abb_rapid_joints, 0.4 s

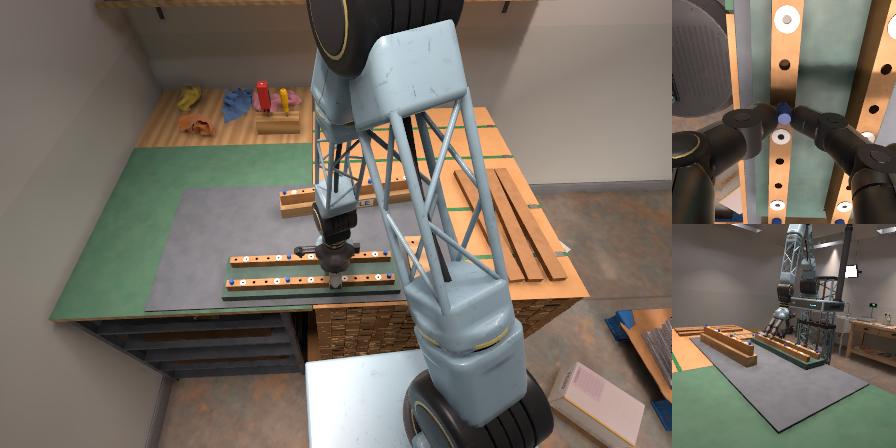R joints -22 35 -1 137 5 8 20, 467 149 96, 1 0 -100, 100 -7 1, 7, tips 0 -16 176, 30 99 175, 0 14 178, -30 99 175. Torso joints 727. Camera 14 195 939, 60 -7 -80, -11 -99 0
MoveAbsJ [-21.6,34.5,-1.5,136.7,4.6,8.3,19.7], vmax, fine, tool0;
g_MoveTo 7.3;
Set_thumb [0.0,-16.5,175.7];
Set_index [30.3,99.3,174.9];
Set_middle [0.0,14.1,178.2];
Set_ring [-30.3,99.3,174.9];
Set_torso [727.3];

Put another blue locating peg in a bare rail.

MoveAbsJ [-21.5,36.5,-1.2,136.5,4.7,6.6,19.7], vmax, fine, tool0;
g_MoveTo 0.0;
Set_thumb [0.0,10.6,162.3];
Set_index [30.3,98.7,174.7];
Set_middle [0.0,-27.1,153.0];
Set_ring [-30.3,97.2,175.2];
